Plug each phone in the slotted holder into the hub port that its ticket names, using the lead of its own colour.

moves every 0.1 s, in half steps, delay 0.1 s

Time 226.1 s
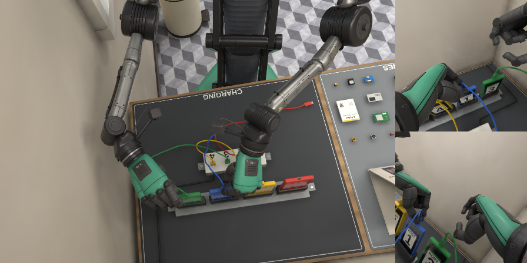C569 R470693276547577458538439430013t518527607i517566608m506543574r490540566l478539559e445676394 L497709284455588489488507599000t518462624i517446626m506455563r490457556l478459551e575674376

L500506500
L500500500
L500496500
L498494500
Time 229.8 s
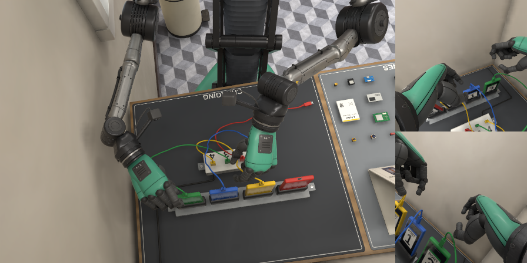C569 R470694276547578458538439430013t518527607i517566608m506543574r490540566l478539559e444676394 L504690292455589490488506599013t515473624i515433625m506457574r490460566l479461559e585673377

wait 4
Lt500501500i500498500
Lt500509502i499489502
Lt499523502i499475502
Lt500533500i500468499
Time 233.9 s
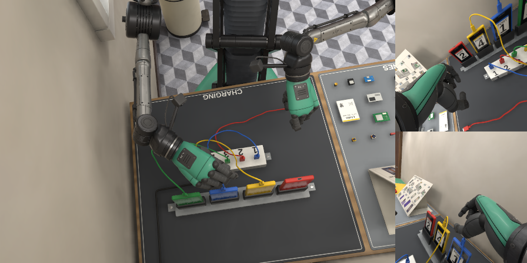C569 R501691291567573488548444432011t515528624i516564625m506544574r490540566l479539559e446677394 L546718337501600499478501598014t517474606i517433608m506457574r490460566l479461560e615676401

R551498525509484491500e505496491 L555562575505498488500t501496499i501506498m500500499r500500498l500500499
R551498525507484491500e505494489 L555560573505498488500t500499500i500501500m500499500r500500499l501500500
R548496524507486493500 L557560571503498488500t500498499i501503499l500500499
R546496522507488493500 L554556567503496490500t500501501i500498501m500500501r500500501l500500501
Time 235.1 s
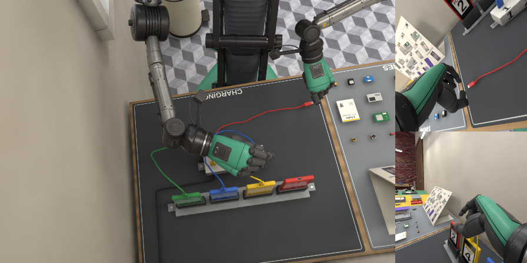C569 R522690301575565510555446436013t515527624i515566625m506544575r490540566l479539560e451675391 L569742365517599504475500597011t517472607i518435608m506457574r490460566l478461559e630668419

L500500500
L502510496
L503522492500498500500
L503538488
L505548486e485516493
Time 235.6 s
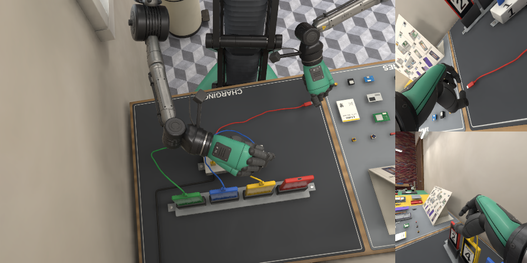C569 R522690301575565510555446436013t515527624i515566625m506544575r490540566l479539560e451675391 L569745364517599505474500597011t517472607i518435608m506457574r490460566l478461559e629668419

L505546488e485516493
L503536492e488512495
L500526498
L500518500
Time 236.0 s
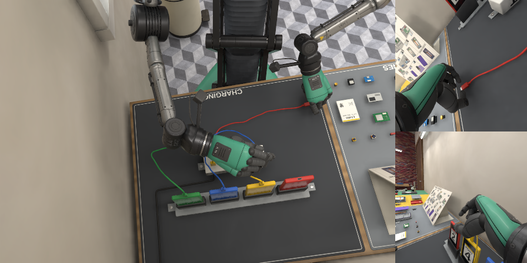C569 R521690301575565510555446436013t515527624i515566625m506544575r490540566l479539560e451675391 L570754362517598505474500597011t517472607i518435608m506457574r490460566l478461559e627672418

L500514500
L500508500500498498500
hold
L500504502500500500500i499499501
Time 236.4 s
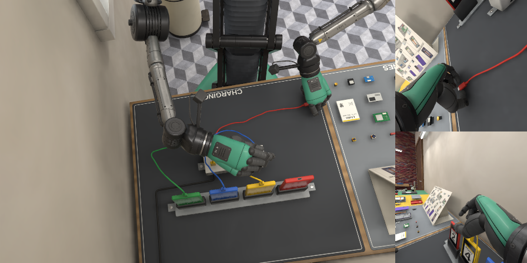C569 R521690301575565510555446436013t515527624i515566625m506544575r490540566l479539560e451675391 L570756361517598505473500596011t517472607i518435607m506457574r490460566l478461559e625673419

hold
hold
Lt500497500i500502501
Lt500495500i500504501
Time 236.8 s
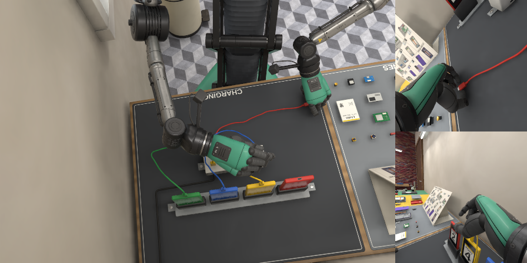C569 R521690301575565510555446436013t515527624i515566625m506544575r490540566l479539560e451675391 L570756361517599504474500597011t517472607i518435607m506457574r490460566l478461559e625673419

hold
Li500504501
Lt500498500i500504501
Lt500498500i500504501
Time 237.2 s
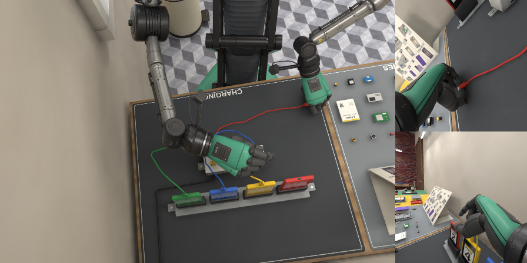C569 R521690301575565510555446436013t515527624i515566625m506544575r490540566l479539560e451675391 L570756361517599504474501597004t517467607i518439607m506457574r490460566l478461559e625673419

Lt500498500i500504501
Lt500500499i500500501
Lt501499498i501503499m500500499r500500499
Lt501495497i501506497m500500497r500500497l501499498
L498504504t501492496i501508496
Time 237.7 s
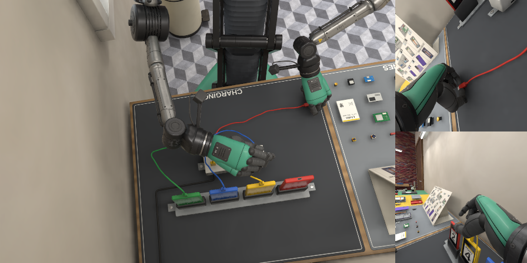C569 R521690301575565510555446436013t515527624i515566625m506544575r490540566l479539560e451675391 L570756361517599504474501596003t517466606i518441608m506457574r490460566l478461559e625673419

R500498502 L498502504m500500497r500500497l501499497
R502498502 L500498502t501492496i502508496m500500497r500500497
R504500504502500500500 L500486502m500500497r500500497l500500498
R506500503 L498474498502502502500t500493497i501507497m500500497r500500497l500500498
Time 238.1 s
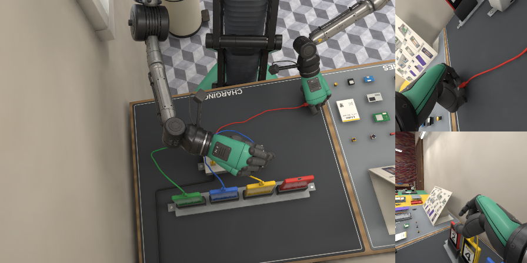C569 R522690301575565510555446436013t515527624i515566625m506544575r490540566l479539560e451675391 L570756361517598504474500597001t518465605i518441607m506457570r490460562l479460556e625673419

R509498505502498498500 L495458486503506508500t500497499i500505498m500500497r500500497l500500498
R512498505502496498500 L491446473505510512500t500498499i500504498m500500497l500499498
R512498505504496498500 L484434459508514519500i501504498m500500497r500499497l500499498
R512500505 L480430452510518525500t500497499l500499498
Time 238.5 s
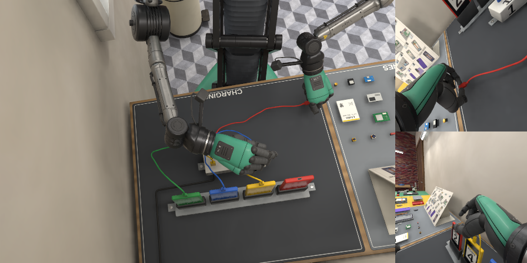C569 R523690302576564512555446436013t515527624i515566625m506544575r490540566l479539560e452675391 L569748359513599506477497597001t518465606i518442607m506457566r490460559l479460554e629669417

R511500507504498500500 L479428444513522527500t500496499i501505498m500499498
R513498507504498498500 L477428442513524529500r500499499
R513498507504498498500 L476428440513524531500m500499499
R513498507504498498500 L477430442513524531500t501495498i501505497r499499499l500500499
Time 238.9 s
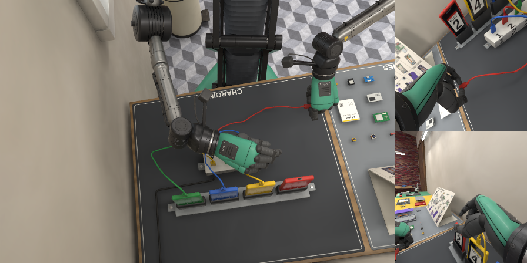C569 R526690304576563515556447436013t515527624i515566625m506544575r490540566l479539560e453675390 L564734348496599513493486599002t517466606i519442608m506456564r490459557l478459552e634660411

R513500507 L479436442513522531500t501494497i501506497r499499499
R513498507504498500500 L479442446513522531500t501493497i501507496
R513498507504496500500 L479450448513522529500t500492497i501508496
R513498507504496498500 L479456450513524529500t500493497i501507496m500499499
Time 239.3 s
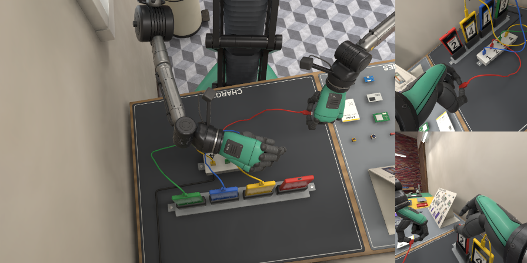C569 R529689305577562517556448435013t515527624i515566625m506544575r490540566l479539560e454675390 L558720337479595524513478597002t518466606i519442608m506455563r490458556l478459551e635655405

R511500505 L481462451513524531500i501506497r500499500
R511498505504498498500 L482464453513524531500t501496499i501504498
R513498507 L480466454513522531500
R513498507504498498500 L480466454513522531500m500501501
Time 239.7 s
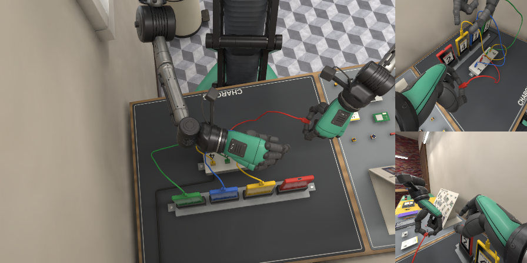C569 R531689306577560520557449435013t515527624i515566625m506544575r490540566l479539560e455675390 L554712327465586538534474590002t517466606i518442608m506454563r490457556l478459551e631657398

R511498505 L480466454513524531500
R508498503502498500500 L480466454511524529500
L482468457511520527500
R502500502 L485474465510516523500
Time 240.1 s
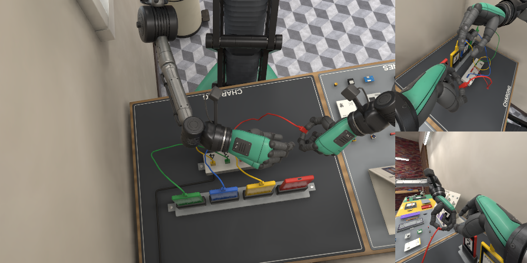C569 R534689307577559522557450435013t515527624i515566625m506544575r490540566l479539560e456675390 L549704318456573552554476581002t518466607i519442608m506455563r490457556l478459551e621662389

L490480475507512515500
L493486485503508510500
L495494492500504504500l501500501
L500498498500502502500t500497498
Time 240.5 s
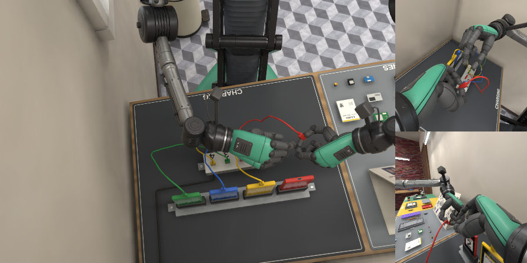C569 R534689308577559523557450435013t515527624i515566625m506544575r490540566l479539560e456675390 L547700313452565560563478574002t518466607i519442608m506455563r490457556l478459551e612663381

hold
hold
hold
hold
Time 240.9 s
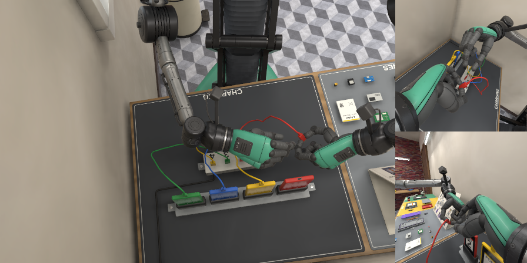C569 R534689308577559523557450435013t515527624i515566625m506544575r490540566l479539560e456675390 L546699313452564560565479573002t518466606i519442608m506455563r490457556l478459552e612663380

R505502506500502496500
R511506509497504494500
R522514518495510492500
R528520522495514490500
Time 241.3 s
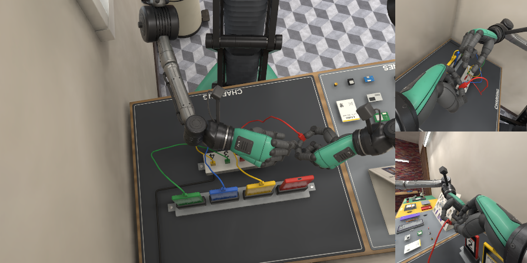C569 R535690309579558520555448434013t515527624i515566625m506544575r490540566l479539560e457677391 L546700313452564560565479573002t518466606i519442608m506455563r490457556l478459552e612663380

R530522523495512490500
R528518518495510492500
R523514512495506494500
R519512506
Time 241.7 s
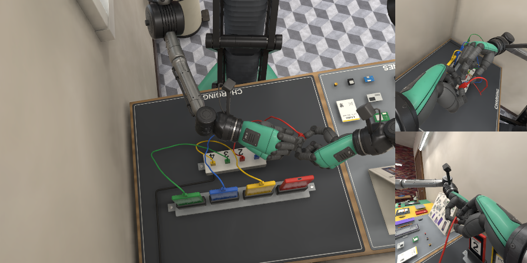C569 R541694312584554511546443432013t515527624i515566625m506544575r490540566l479539560e460683399 L546700313452564560565479573002t518466606i519442608m506455563r490457556l478459552e612663380

R512508503
R508504501
hold
hold
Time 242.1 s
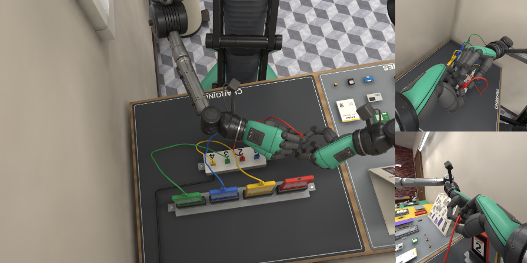C569 R544695313584553511545442432013t515527624i515566625m506544575r490540566l479539560e462683400 L546700313452564560565479573002t518466606i519442608m506455563r490457556l478459552e612663380

Rt500503500i500498500
Rt500506500i501496500
hold
Rt499505500i500496500
Rt500504500i500496500
Rt500504500i500496500
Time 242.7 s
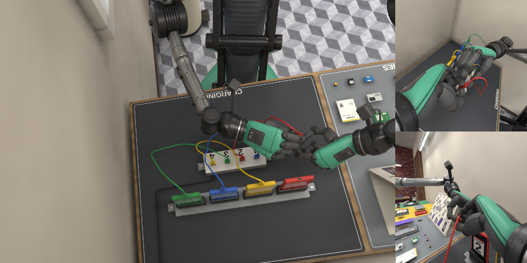C569 R544695313584553511545442432005t515533624i516562625m506544575r490540566l479539560e462683400 L546700313452564560565479573002t518466606i519442608m506455563r490457556l478459552e612663380

Rt500504500i500495500
Rt500505500i500496500
Rt500505500i501495500
Rt500501499i500498499
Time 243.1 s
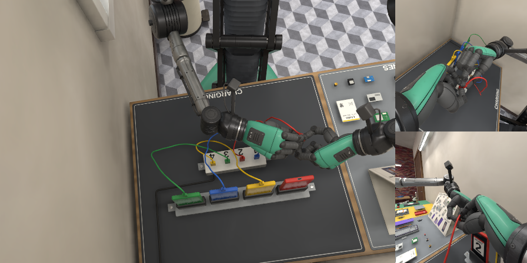C569 R544695313584553511545442432000t515536625i516557626m506544575r490540566l479539560e462683400 L547700313452564560565479573002t518466606i519442608m506455563r490457556l478459552e612663380

Rt500506497i501493497m500500498r500500499l500500499
Rt501512495i502489495m500500497r500500497l500500497
Rt501515495i502487495m500500497l501500497 Lt500497499i501505497
Rm500500497r500500497
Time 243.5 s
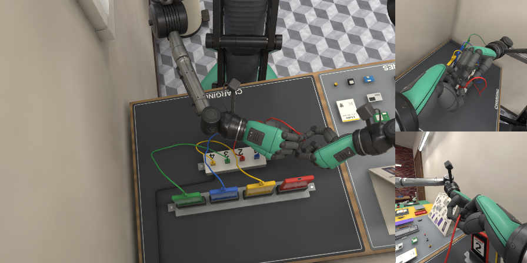C569 R544695313584553511545442432000t515537624i516555625m506544573r490540565l478539559e462683400 L546699313452564560565479573002t518466606i519442608m506455563r490457556l478459552e612663380

Rm500500497r500500497l501501497
Ri502487495m500500497
Rm500500497r500500497
Rt501512496m500500497r500500497l500500498 Lt500497499i500503498
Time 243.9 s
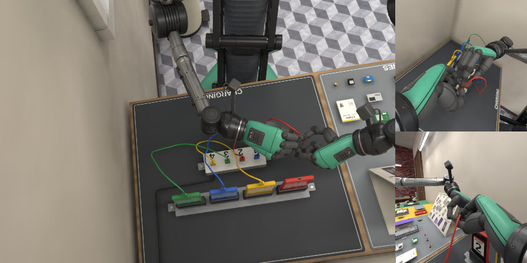C569 R544695313584553511545442432000t515538624i516556625m506544570r490540562l479540555e462683400 L546700313452564560565479573002t518466606i519442607m506455563r490457556l478459552e612663380

Ri502489496m500500497l500500498 Lt500499500i500501500
Rt502511496m500500497r500501497l500500498 Lt500501500i500499500
Rt502510496i502490496m500500497l500501498 Lt500502500i500499500
Ri502490497m500500497 Lt500502500i500498500
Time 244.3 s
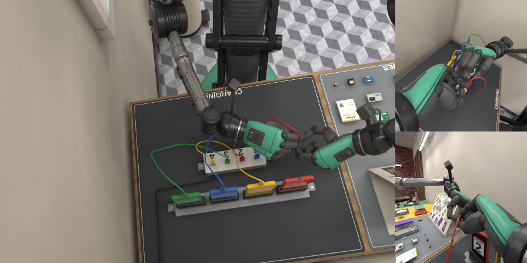C569 R544695313584553511545442432000t515538624i516556625m507544566r490540559l479540553e462683400 L546699313452564560565479573003t518466607i518442608m506455563r490457556l478459552e612663380

Rt501510497m500501498r500501499 Lt500503501i500497500
Ri501491497l500501499 Lt500506501i500493500m500500502r500501501l500501501
Rm500501499r500501499 Lt500504500i499494500m500501505r500500503l500501504
Lm500500506r500501504l500501503
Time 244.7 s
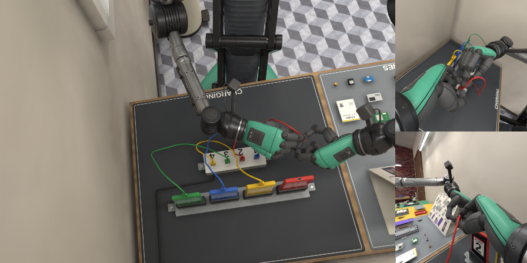C569 R544695313584553511545442432000t515538624i517555625m507545563r490541557l478541551e462683400 L546700313452564560565479573009t518470607i519438608m506455564r490457557l478459552e612663380

Li499498500m500500506r500501503l501502504
Rt502509497r499502499 Lm500500506r500503504l501502503
L502496498r500502505l501501503
L505490493
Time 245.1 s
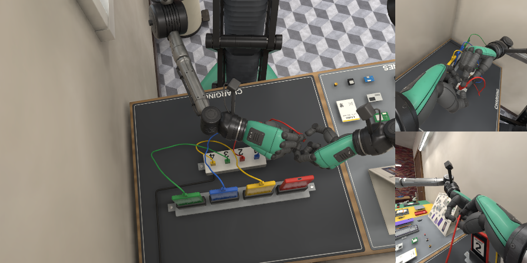C569 R544695313584553511545442432000t515538624i516556625m507545563r490542556l478542551e462683400 L546700313452564560565479573013t518473607i517434608m506456571r490459561l479461556e612663380

L513484485l500500502
R500500500 L520482478r500500502
R500500498502504502500e488498497 L532492475498498496500r500500501l500500501
R502502496507508505500e478496496 L542508476495496492500
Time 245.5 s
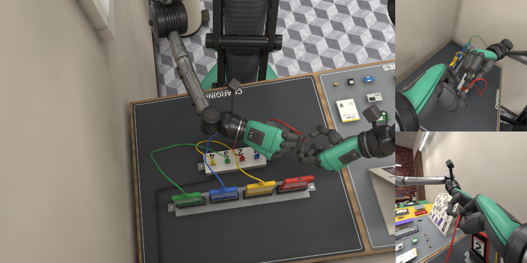C569 R544695313584553511545442432000t515538624i516555625m507545563r490543556l478542551e462683400 L549697310452564560565479573013t518473607i517433608m506456574r490460565l479462559e611661379

R501504490511512509500e471492493 L552532479491492491500
R503506486515516513500e473492490 L561554482489490489500
R502506480518522516500 L567570484489488487500
R504506478520526520500 L567574484489488485500
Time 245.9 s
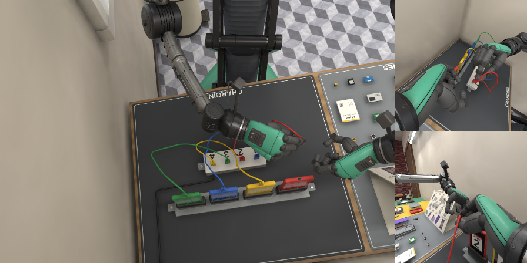C569 R544696311582557508543450425000t515538624i516555625m507545563r490543556l478542551e457682399 L559703305453570554560480577013t518473607i517433608m506456574r490460566l478462559e612660379

R502508476520528520500 L561568486489490487500
R502506476522528520500 L553558489489492489500e509502509
R502506474522528520500 L537542493491494491500e509500507
R502506474522528520500 L524528496495494492500e505500506
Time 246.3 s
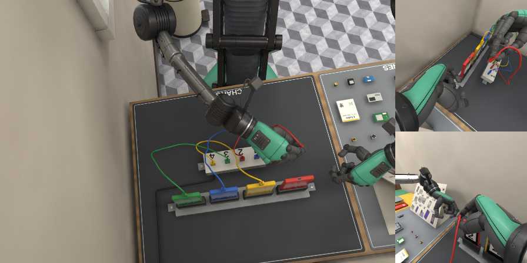C569 R544698305574567503534467412000t515538624i516555625m507545563r490543556l478542551e453679395 L572717302456577546553481583013t518473607i517433608m506456574r490460566l478461559e614661381

R504506474520526520500 L510512499
R501508472520526520500
R501510468520526520500
R501514464518526518500
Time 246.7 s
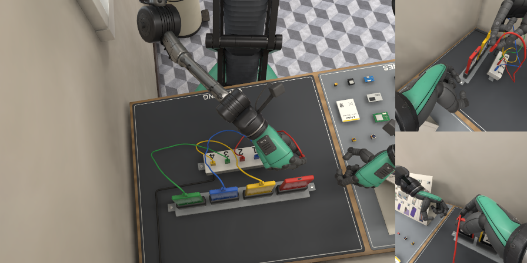C569 R544700300565576501520484403000t515538624i516555625m507545563r490543556l478542551e458677391 L575721301457580543550481585013t518473607i517433608m506456574r490460566l478461559e614661381

R501514462515522515500 L500500500
R501516464511516513500
R501512472509510509500e518472474
R500508482505508506500e506476479
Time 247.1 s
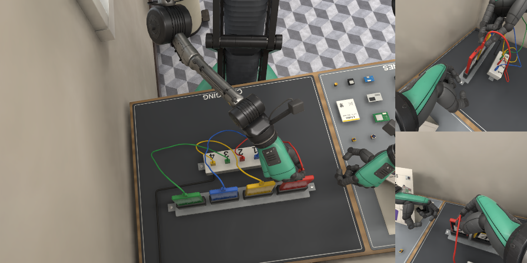C569 R544703293557582502507498400000t515538624i516555625m507545563r490543556l478542551e466672386 L575721301457580543550481585013t518473607i517433608m506456574r490460566l478462559e614661381

Re499486488
hold
hold
hold
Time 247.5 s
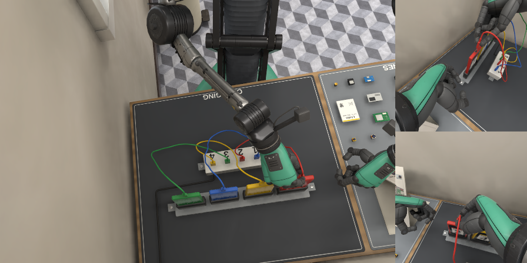C569 R544704290555584502503500400000t515538624i516555625m507545563r490543556l478542551e466669383 L575721301457580543550481585013t518473607i517433608m506456574r490460566l478461559e614661381

R500502500500498500500
R502504500498494500500
R502506498498490500500e495492492
R502508500498492500500t503510497
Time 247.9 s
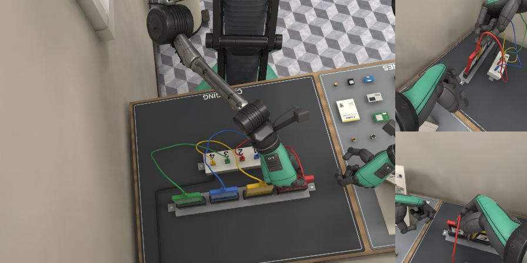C569 R544705290555584502505499400000t515538624i516555625m507545563r490543556l478542551e466668383 L575721301457580543550481585013t518473607i517433608m506456574r490460566l478461559e614661381

R500508500498496500500e491492493
R502504502500496500500e493492493
R500502500500496500500
R500506502500500500500
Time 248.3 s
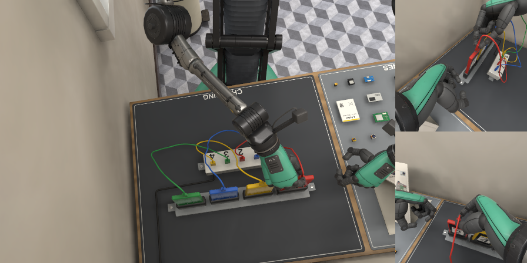C569 R545706290554584504509498400000t516538624i516555625m507545563r490543556l478542551e465667382 L575721301457580543550481585013t518473607i517433608m506456574r490460566l478461559e614661381

R498506502500508500500
R498506502
R498508500
R498508498500496500500
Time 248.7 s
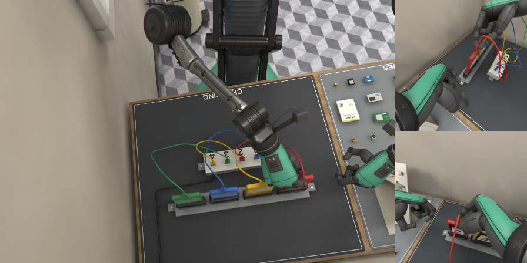C569 R545707290555584502507498400000t516538624i516555625m507545563r490543556l478542551e465668382 L575721301457580543550481585013t518473607i517433608m506456574r490460566l478461559e614661381

R500508498500490500500
R498510500502494500500
R498510502502502500500
Rt500509497i501492497
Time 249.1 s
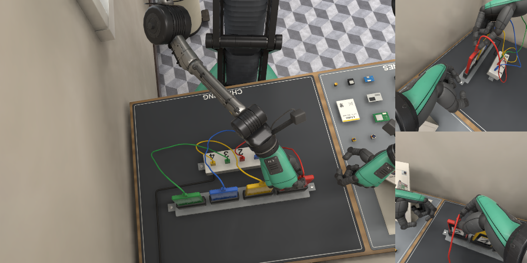C569 R545707290555583504511498401000t517538624i516555625m507545563r490543556l478542551e465667381 L575721301457580543550481585013t518473607i517433608m506456574r490460566l478461559e614661381

R498510502500502502500
hold
hold
R498510502500494500500
